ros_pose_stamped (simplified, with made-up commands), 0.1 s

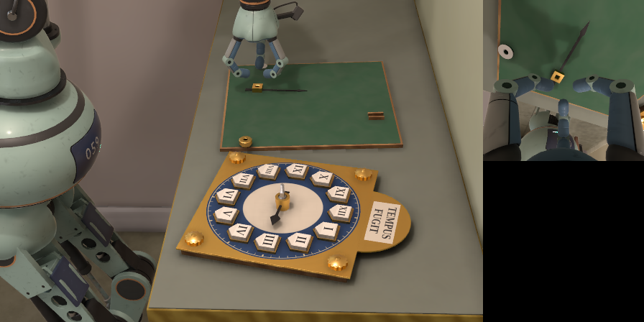R 379 177 53, -1 -1 -100, 1 -100 1, 33, tips 0 -25 133, 21 12 132, -22 12 133. Base. Camera 597 -1147 781, -16 80 -57, 99 16 -5
pose: {position: {x: 0.3791, y: 0.1766, z: 0.0526}, orientation: {x: 1.000, y: 0.006, z: -0.003, w: 0.003}}
gripper: {position: 0.0334}
thumb: {thumb_x: 0.0000, thumb_y: -0.0250, thumb_z: 0.1326}
index: {index_x: 0.0209, index_y: 0.0122, index_z: 0.1320}
middle: {middle_x: -0.0217, middle_y: 0.0124, middle_z: 0.1327}
base: {forward: 0.0000, left: 0.0000, turn_left: 0.000}

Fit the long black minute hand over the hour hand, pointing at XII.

pose: {position: {x: 0.3766, y: 0.1868, z: 0.0476}, orientation: {x: 1.000, y: 0.007, z: -0.003, w: 0.000}}
gripper: {position: 0.0335}
thumb: {thumb_x: 0.0000, thumb_y: -0.0249, thumb_z: 0.1327}
index: {index_x: 0.0209, index_y: 0.0126, index_z: 0.1322}
middle: {middle_x: -0.0219, middle_y: 0.0126, middle_z: 0.1329}
base: {forward: 0.0001, left: -0.0002, turn_left: 0.000}
